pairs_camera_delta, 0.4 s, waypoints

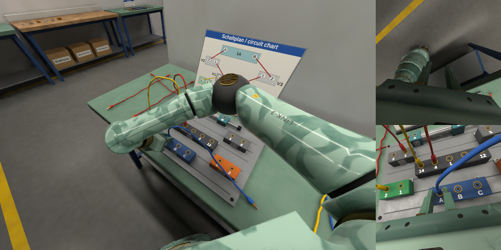R -81 50 537, 43 9 90, 78 46 -42, 23. L -454 161 284, 1 67 74, -10 -74 67, 34. Base. Head -15 47. Camera 496, 0 -68 -74

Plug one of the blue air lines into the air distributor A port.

R: position x=+1 y=-3 z=-2 rotation rx=-0.2 ry=-0.3 rz=+0.2 | L: position x=+0 y=+0 z=-1 rotation rx=+0.0 ry=+0.0 rz=+0.0 | base forward=+0 left=+0 turn_left=+0.0
